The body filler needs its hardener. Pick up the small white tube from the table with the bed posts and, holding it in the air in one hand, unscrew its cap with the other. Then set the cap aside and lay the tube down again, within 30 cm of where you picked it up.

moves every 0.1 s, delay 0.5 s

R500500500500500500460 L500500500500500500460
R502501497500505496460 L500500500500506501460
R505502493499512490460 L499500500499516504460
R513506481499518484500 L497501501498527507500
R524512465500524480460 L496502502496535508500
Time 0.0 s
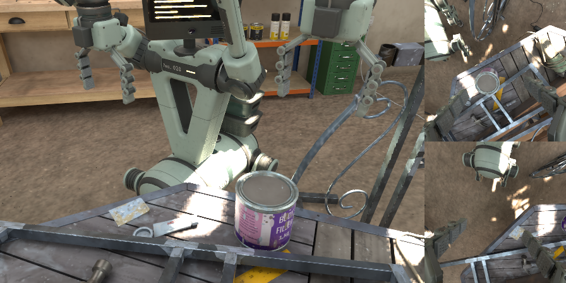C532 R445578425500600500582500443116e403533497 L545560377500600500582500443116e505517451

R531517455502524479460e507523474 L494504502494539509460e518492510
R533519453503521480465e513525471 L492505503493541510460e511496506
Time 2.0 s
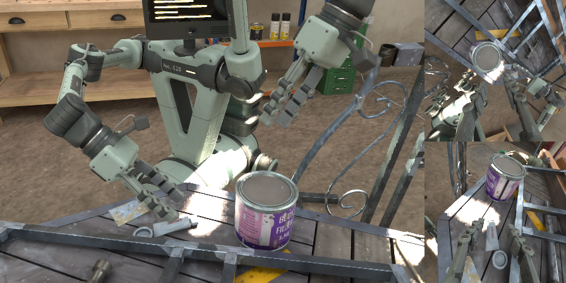C532 R482611376571569487494488401052e419575466 L530568383456590494430462440038e511513458

R501510500
R500507500
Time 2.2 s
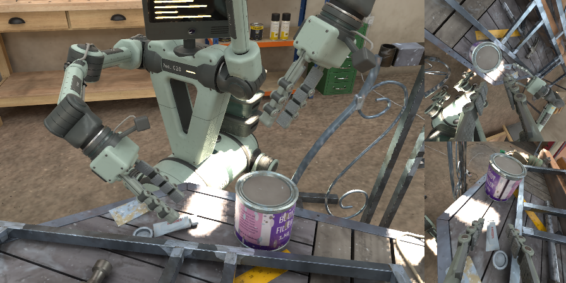C532 R482612376571569487494488401052e419575466 L530568383456590494430462440038e511513458

hold
R500500500
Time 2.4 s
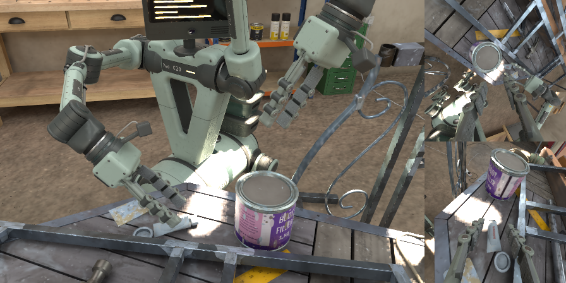C532 R483615376571569487494488401052e418576466 L530568383456590494430462440038e511513458

R500499500500500500460
R500500500500500500460
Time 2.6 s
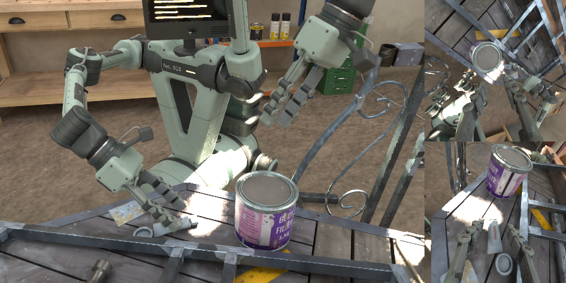C532 R484618376571569487494488401052e418577466 L530568383456590494430462440038e511513458

R500500500500500500460
R500500500500500500460
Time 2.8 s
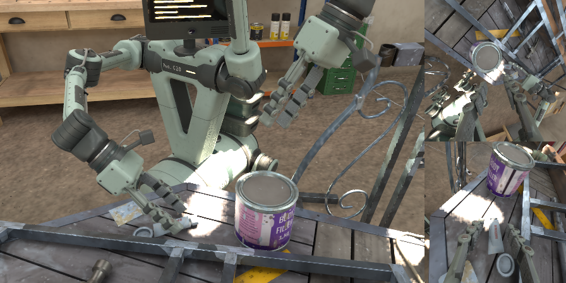C532 R484619376571569487494488401052e418578466 L530568383456590494430462440038e511513458

R500500500500500500460
hold
hold
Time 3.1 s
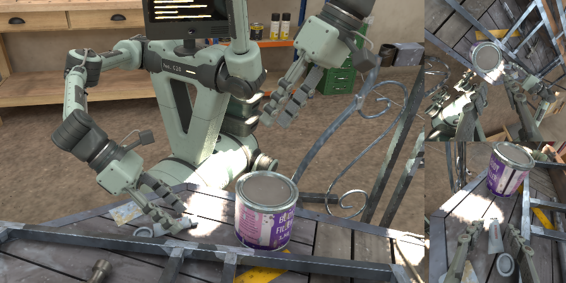C532 R484619376571569487494488401052e418578466 L530568383456590494430462440038e511513458

hold
R500504500500500500500
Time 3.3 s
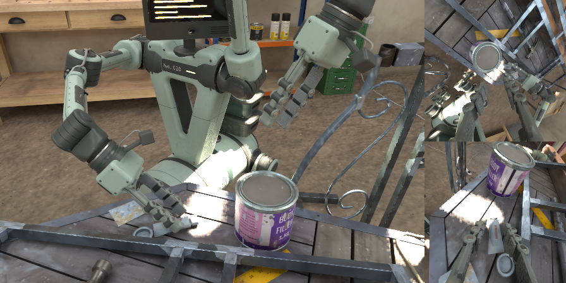C532 R484619376571569487494488401034e418578466 L530568383456590494430462440038e511513458

hold
hold
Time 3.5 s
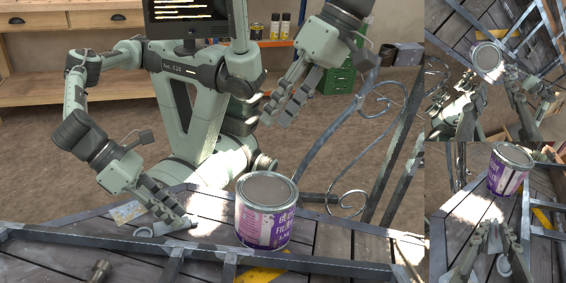C532 R484618376571569487494488401022e418578466 L530568383456590494430462440038e511513458

hold
R500498500501501500500
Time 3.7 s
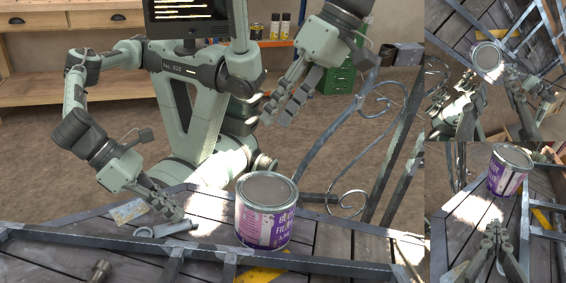C532 R484618376571569487494488401000e418578466 L530568383456590494430462440038e511512458

R500492499502502499540
R500488498504504496540
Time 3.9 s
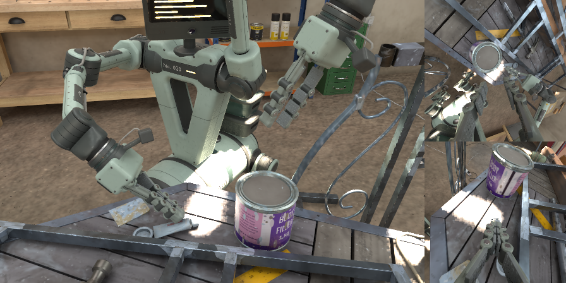C532 R484618376572569487494487401000e417578466 L530568383456590494430462440038e511513458

R500490498506506494540
R500494497507507494540
R500497498506506494540
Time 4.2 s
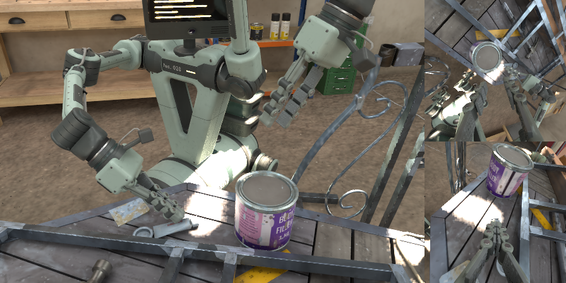C532 R484618376572569486494487401000e417578466 L530568383456590494430462440038e511513458

R500499499503504496534
hold
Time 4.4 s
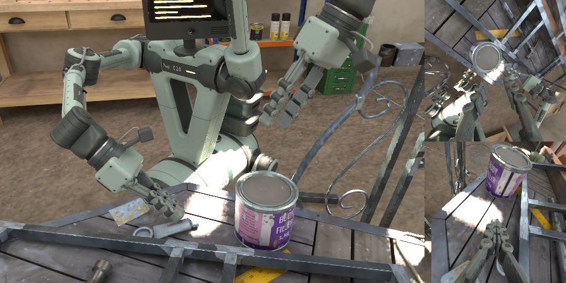C532 R484617376572568486492489401000e417577466 L530568383456590494430462440038e511513458

R500500500500500500500
hold
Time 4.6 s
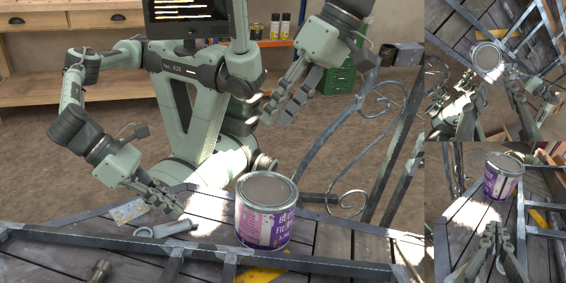C532 R484614375574566486487494401006e417577466 L530568383456590494430462440038e511513458

R500500500
hold
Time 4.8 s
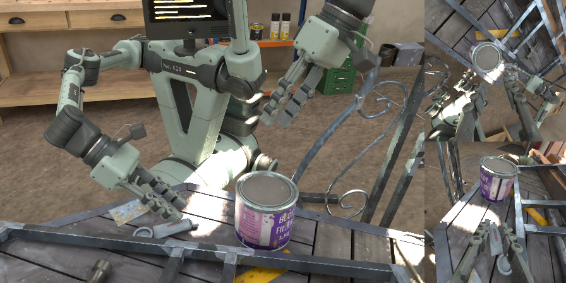C532 R484614375576563486482499402031e416578466 L530568383456590494430462440038e511513458

hold
hold
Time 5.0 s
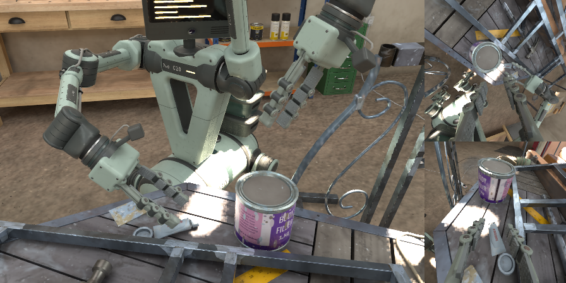C532 R483613375577562485481500402052e415578466 L530568383456590494430462440038e511513458

R502505500
R503511500
R503513500
R502512500
R501509500
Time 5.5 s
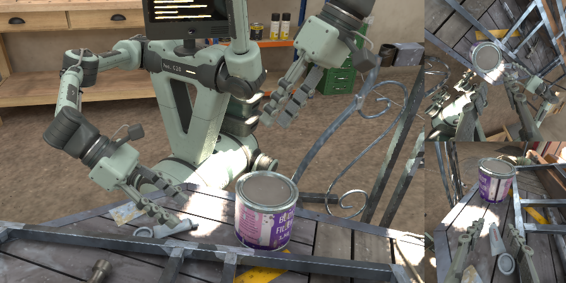C532 R483613375577562485481500402052e416578466 L530568383456590494430462440038e511513458

R500507499
hold
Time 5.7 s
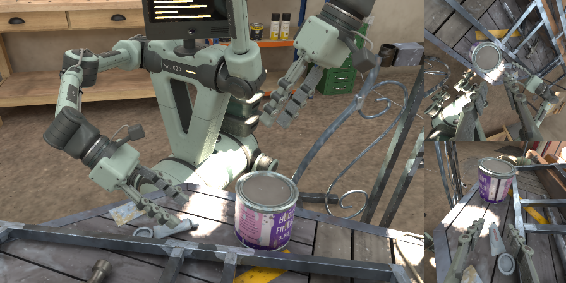C532 R484614375577562485481500402052e416579466 L530568383456590494430462440038e511513458

hold
hold
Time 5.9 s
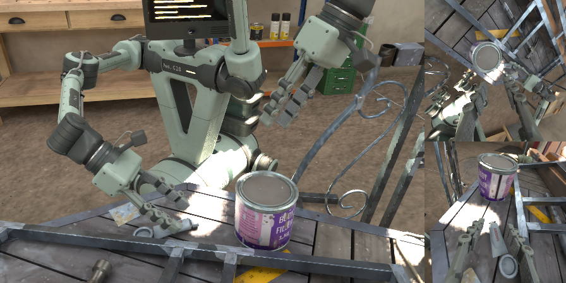C532 R484617375577562485481500402052e415580466 L530568383456590494430462440038e511513458

R499500500500500500460
R499500500500500500460
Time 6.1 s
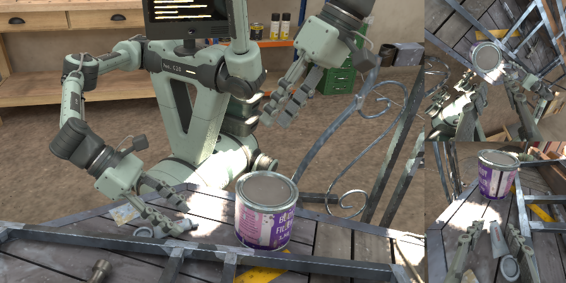C532 R485619375577562485481500402052e415581466 L530568383456590494430462440038e511513458

R500500500500501500460
hold
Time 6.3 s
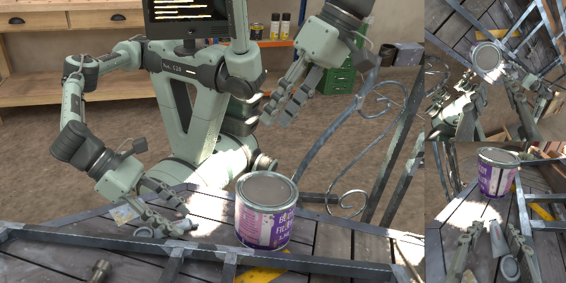C532 R485620374577562485481500402052e416582466 L530568383456590494430462440038e511513458

hold
R500501500500500500460
R500500500500500500461
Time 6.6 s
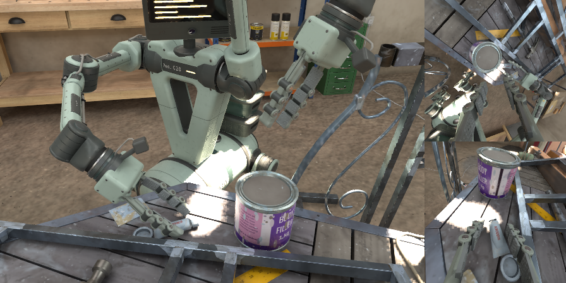C532 R485620375577562485481500402052e415582466 L530568383456590494430462440038e511513458

hold
R500501500
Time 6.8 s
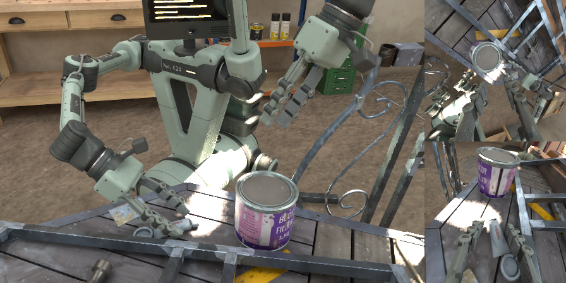C532 R485620374577562485480500402052e415582466 L530568383456590494430462440038e511513458

hold
hold
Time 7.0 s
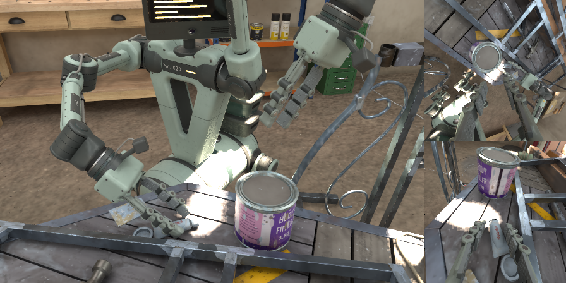C532 R485620375577562484480500402039e415581466 L530568383456590494430462440038e511513458

hold
R500498500 L500500500495508501500
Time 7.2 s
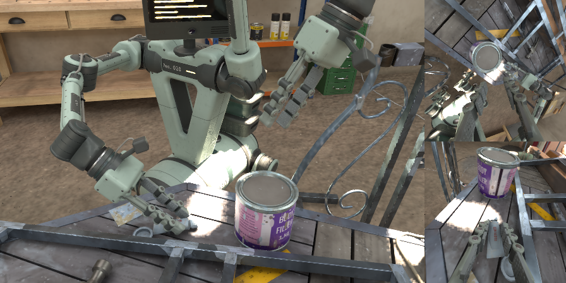C532 R485620375577562484480500402027e415581466 L530568383456590494430462440038e511513458

R500495500 L499501500490518503500e506498502
R500489500 L497502502485526504500e502499500
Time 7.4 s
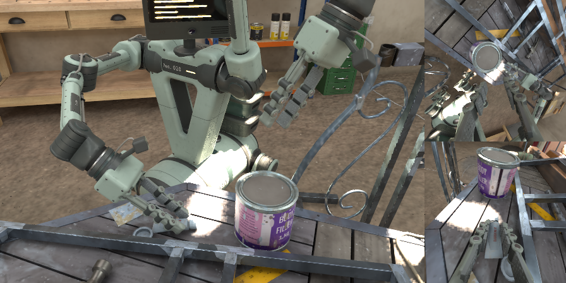C532 R485620375577562484480500402025e415581466 L530568383456590494430462440038e511513458

R499485501 L495504502480531504500e500500499
R499483502499499499500 L493506503478533504500e499500500
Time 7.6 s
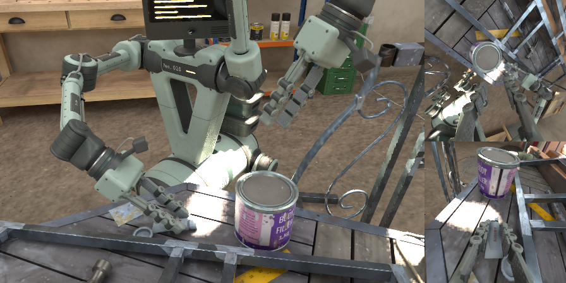C532 R485620375577562484480500402025e415581466 L530568383456590494430462440038e511513458

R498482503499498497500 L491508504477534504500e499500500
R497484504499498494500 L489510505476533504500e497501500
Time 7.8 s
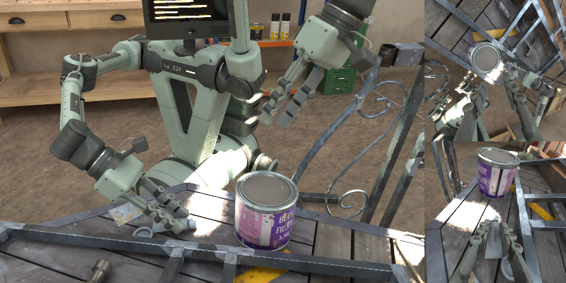C532 R485620375577562484480500402025e415581466 L530568383454589493425458448038e512512459

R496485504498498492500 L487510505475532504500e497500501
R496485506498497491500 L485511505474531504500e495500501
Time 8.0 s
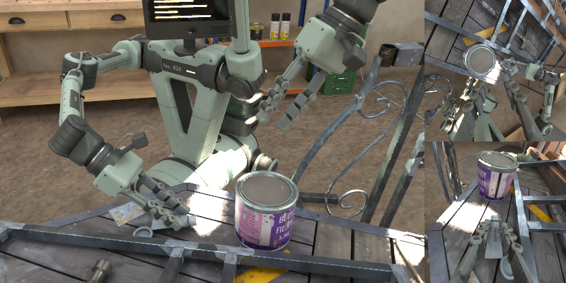C532 R484617375577562484480500402025e415580466 L529569383450586493418450472038e513512459

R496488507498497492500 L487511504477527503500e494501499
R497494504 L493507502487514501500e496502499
